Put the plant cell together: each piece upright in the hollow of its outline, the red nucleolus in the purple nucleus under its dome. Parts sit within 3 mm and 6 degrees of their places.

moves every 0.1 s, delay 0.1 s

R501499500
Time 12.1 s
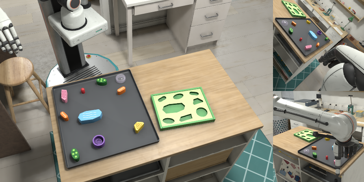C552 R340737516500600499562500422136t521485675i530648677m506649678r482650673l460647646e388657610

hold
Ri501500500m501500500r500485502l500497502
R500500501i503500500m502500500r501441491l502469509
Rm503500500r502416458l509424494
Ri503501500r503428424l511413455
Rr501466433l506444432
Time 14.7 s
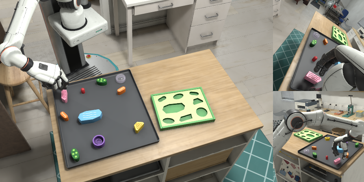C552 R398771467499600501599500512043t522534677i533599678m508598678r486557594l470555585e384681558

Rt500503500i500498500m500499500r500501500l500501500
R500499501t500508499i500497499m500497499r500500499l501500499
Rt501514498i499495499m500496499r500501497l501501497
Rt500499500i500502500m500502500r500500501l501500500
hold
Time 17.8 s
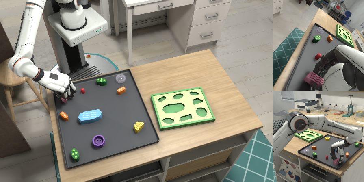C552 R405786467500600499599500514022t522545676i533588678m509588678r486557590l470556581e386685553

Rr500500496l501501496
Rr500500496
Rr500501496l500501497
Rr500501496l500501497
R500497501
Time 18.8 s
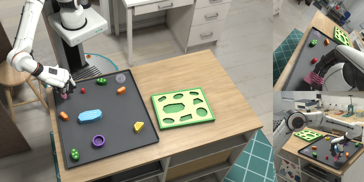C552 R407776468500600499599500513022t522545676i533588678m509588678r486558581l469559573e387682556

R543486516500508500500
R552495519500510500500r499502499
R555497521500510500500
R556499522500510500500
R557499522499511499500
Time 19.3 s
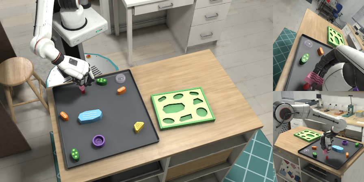C552 R433771477499600500600501496022t522545676i533588678m509588678r485561580l469560572e396672568

R557499522499511499500
R557498522499511499500
R557498522499510499500
R556499522499510498500
R557499522499511498500
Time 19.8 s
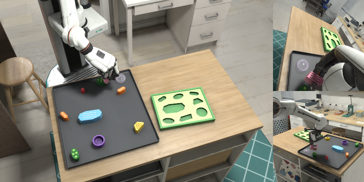C552 R468771490499600501596501473022t522545676i533588678m509588678r485561579l469560572e407664583

R556499521499511499500
R556498520499510499500
R554499520499510499500
R549499518499509498500
R546498517499509498500
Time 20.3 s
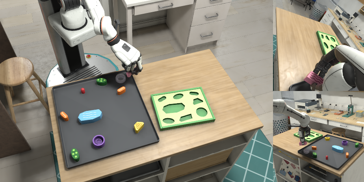C552 R497772502499600501589501455022t522545676i533588678m509588678r485561579l469560572e415663589

R541498515499508499500
R540498515499507499500
R538499514499507499500
R536499514499507499500
R534498513499506499500
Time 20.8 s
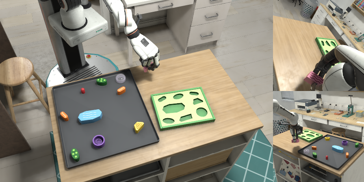C552 R517771509500600501582501443022t522545676i533588678m509588678r485561579l469560572e421664591

R534499513499506499500
R534499513499506499500
R536499514499507499500
R540499515499508499500
R542499516500508499500
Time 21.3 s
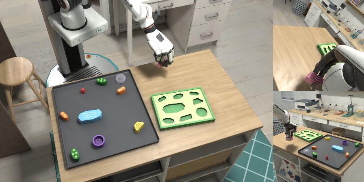C552 R537771516500600500574500433022t522545676i533588678m509588678r485561579l469560572e430667592

R543498516500508499500
R541498515499508499500
R531499512499506500500
R520499508499504499500
R508499503
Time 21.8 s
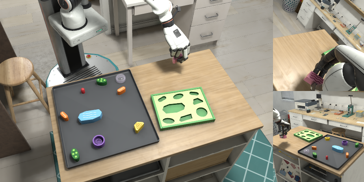C552 R558771524500600500564500424022t522545676i533588678m509588678r485561579l469560572e444675592

R501498501
hold
hold
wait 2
R498499500
R497499499t500508499
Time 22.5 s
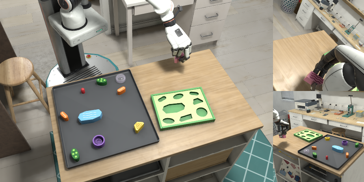C552 R559771525501600500564499423022t522545676i533588678m509588678r485561579l469560572e445676592

hold
hold
hold
hold
B503501498
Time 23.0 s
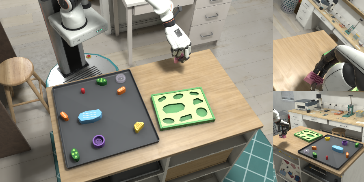C552 R559771524501600500564499423022t521545677i533588678m509588678r485561579l469560572e445676592

B511504491
B524507481
B536511472
B547514465
B555515462
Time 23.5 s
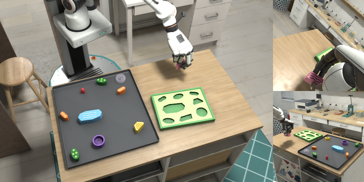C552 R562770505502600498557498418022t521545677i533588678m509588678r485561579l469560572e454676579

R498505489 B561516456
B560516453
B558517452
B554515454
B547514462
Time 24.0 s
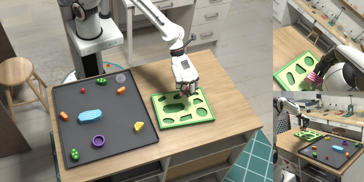C552 R562769458502600499544498410022t521545677i533588678m509588678r485561579l469560572e469677551

B538512469
R500499499500500500500 B526509478
R500500500 B513505488
hold
hold
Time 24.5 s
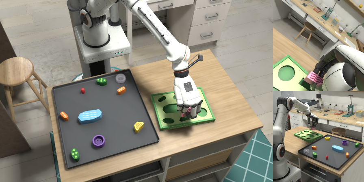C552 R561771434501600500536500407022t521545677i533588678m509588678r485561579l469560572e478679531

hold
hold
hold
hold
hold
R500509497501501500500
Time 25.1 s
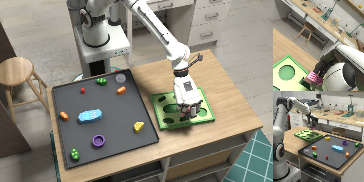C552 R561771434501600499536499407022t521545677i533588678m509588678r485561579l469560572e478679531

R500516497502502500500
R500519497502501500500
R501517497
R500516498
R500514498
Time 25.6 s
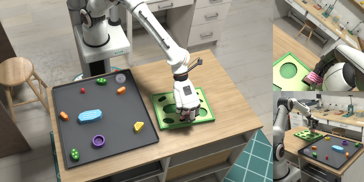C552 R561779434501600502535501406022t521545677i533588678m509588678r485561579l469560572e480682529

R500512498
R500509497
R500505498
R500502498
hold
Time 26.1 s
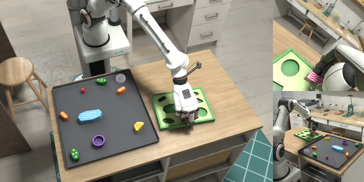C552 R561783434501600502535501406022t521545677i533588678m509588678r485561579l469560572e480683528

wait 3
R501501497
R501502495
R501503495
hold
Rt500509497i500497499m499497500
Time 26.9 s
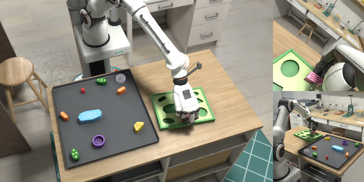C552 R562783434501600502535501406022t521544677i533588678m509587677r485561579l469560572e481684527

hold
hold
Rt500504499i500499499m500499499
Rt500500501i500501500m501501499
Rt500499500
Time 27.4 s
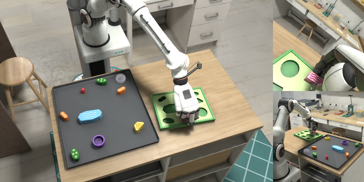C552 R562783434501600501535501406022t521544676i534588677m508587678r485561579l469560572e481684527

Rt500499500i500502500m500503500
Rt500498499i500503500m500504500
Rt500498500m500504501
Rm500504501
Rm500504501
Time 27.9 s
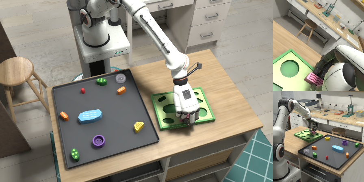C552 R562783433501600501535501406027t521541677i533590677m509589677r485561579l469560572e481684527

R500496498m500504502
R500489498i500502501m500505502r501500500l499500500
R498480498500502500500m500501501r501499502l500499502
R495476498500505500500r501496505l500497504
R490480499500510500500r500497509l501497508
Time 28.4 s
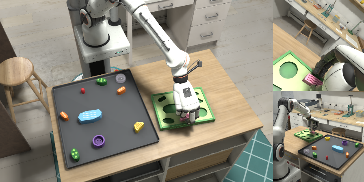C552 R561778433501600501533501406032t521540677i534592678m509594678r486561580l468559573e480682529

R484490501501516500500r499499506l501499504
R476497503501522500500t500501500r499499504l502497505
R470500505500527501500r500500503l502498504
R465501507500532501500r500500503
R461502509500535502500r500500503
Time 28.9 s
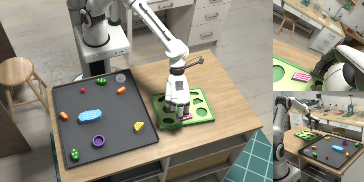C552 R550772435503600501499501400031t521540677i533592678m509593678r486557589l470555581e477677533

R456502512501539502500r500500503l500501502
R454502515501541502500r500500503
R455502517501542502500r500500502
R454502520501544503500
R454502523502545503500
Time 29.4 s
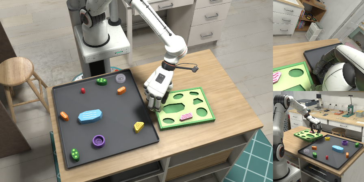C552 R527772443504600498433502426030t521541677i533592678m509593678r486557594l470555584e476675536

R455503524502546502500
R456503526502547502500
R458503527503547502500
R460503527503547501500
R462503528503547501500
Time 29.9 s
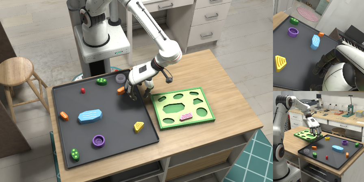C552 R500772458502600497401502513030t521541677i533592678m509593678r486557594l470555584e471676531

R466502526503544501500
R471502523503541501500
R478502518503532501500
R487501511503521500500
R494501504502511500500
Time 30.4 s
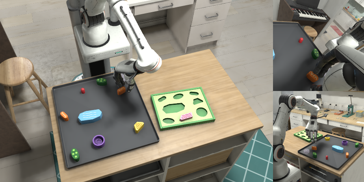C552 R485772470500600498432501573030t521541677i533592678m509593678r486557594l470555584e464674529

R498502500
hold
hold
R496511503501500500500
R493521508
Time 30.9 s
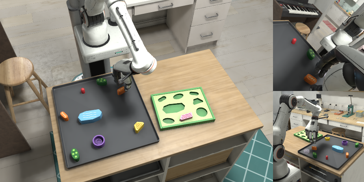C552 R483772472500600499439500579030t521541677i533592678m509593678r486557594l470555584e463674528

R493524509
R495523507t500502500i500498500m500497500
R497521503t501505499m500497499r500500499
R500517499501500499500t500502500r499500500
R500509498m500499500r499500500
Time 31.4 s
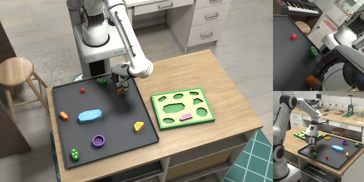C552 R480784477499600500439500579027t521543677i533591678m509591678r486557594l470555584e463674528

R500503498r500500501
hold
Rt500503500i500497500m500497500
Rt500506500i500495500m500494500
Ri500495500
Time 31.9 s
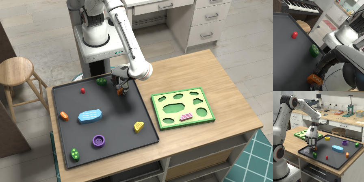C552 R480786477500600501439500579023t521544677i533589678m509589678r486557594l470555584e463674527

Rt500506500i500494500m500494500
Rt500503499i500499499m500498499
Rt500507498i500498499m500497498r500500498l500500499
Rt501511496i499496498m500496497r500500496l501500496
Rt501512497r500500496
